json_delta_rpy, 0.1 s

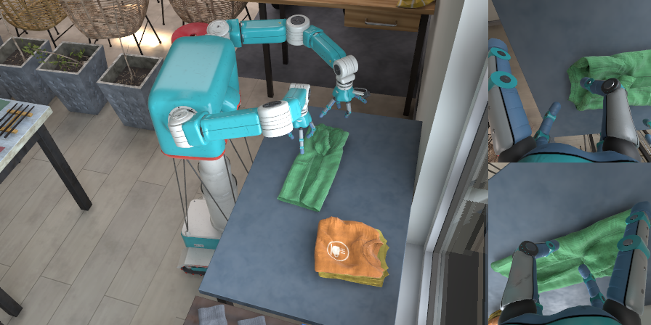R 394 -36 102, -1 0 -100, 99 16 -1, 46, tips 0 -29 123, 96 0 109, 0 29 123, -93 0 111. L 550 102 114, -1 0 -100, 47 -88 0, 46, tips 0 30 123, 96 0 108, 0 -30 123, -93 0 111. Base. Camera 534 -1287 1369, -20 64 -74, 98 17 -12

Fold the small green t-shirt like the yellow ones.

{"right": {"position": {"x": 0.8, "y": 5.4, "z": 0.3}, "rotation": {"roll": -0.1, "pitch": 0.0, "yaw": 2.2}}, "left": {"position": {"x": 3.4, "y": -2.4, "z": 0.0}, "rotation": {"roll": -0.2, "pitch": 0.1, "yaw": -3.5}}}
